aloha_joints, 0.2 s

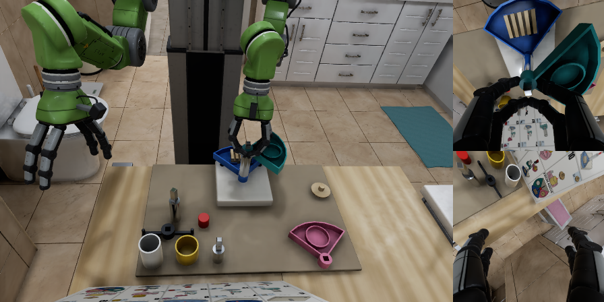R joints 8 -5 50 83 51 -136 71, 556 -266 1052, 34 -5 -94, 82 -47 32, 126, tips 18 -74 147, 18 74 147, -18 74 147, -18 -74 147. L joints -17 -23 41 104 46 -132 -37, 440 99 981, 29 -5 -96, 20 98 1, 21, tips 18 17 146, 18 -20 146, -18 -5 142, -18 5 142. Torso joints 810. Base. Camera 985 -21 1497, -72 9 -68, 6 100 7
[-0.294, -0.405, 0.708, 1.821, 0.802, -2.303, -0.654, 0.17, 0.018, 0.017, 0.146, 0.018, -0.020, 0.146, -0.018, -0.005, 0.142, -0.018, 0.005, 0.142, 0.143, -0.094, 0.867, 1.448, 0.898, -2.380, 1.247, 1.00, 0.018, -0.074, 0.147, 0.018, 0.074, 0.147, -0.018, 0.074, 0.147, -0.018, -0.074, 0.147, 0.810, 0.000, 0.000, 0.000]

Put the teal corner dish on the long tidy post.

[-0.294, -0.405, 0.702, 1.823, 0.795, -2.294, -0.661, 0.05, 0.018, -0.006, 0.135, 0.018, 0.015, 0.129, -0.018, 0.012, 0.132, -0.018, -0.012, 0.132, 0.143, -0.094, 0.867, 1.448, 0.898, -2.380, 1.247, 1.00, 0.018, -0.074, 0.147, 0.018, 0.074, 0.147, -0.018, 0.074, 0.147, -0.018, -0.074, 0.147, 0.810, 0.000, 0.000, 0.000]
